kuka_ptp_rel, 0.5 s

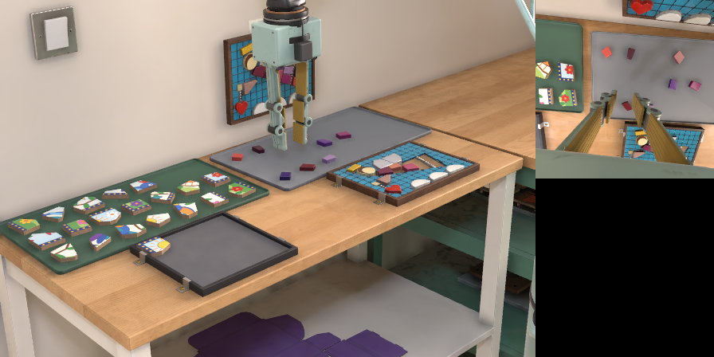R joints -8 29 110 -1 41 10, 713 92 74, -2 -1 -100, -2 -100 1, 41. Torso joints 28. Camera -598 1236 723, 71 -58 -39, -64 -76 -2

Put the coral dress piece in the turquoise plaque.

PTP_REL {A1 -2.56, A2 6.70, A3 -12.18, A4 0.14, A5 5.05, A6 8.08}
GRIP(40.6)
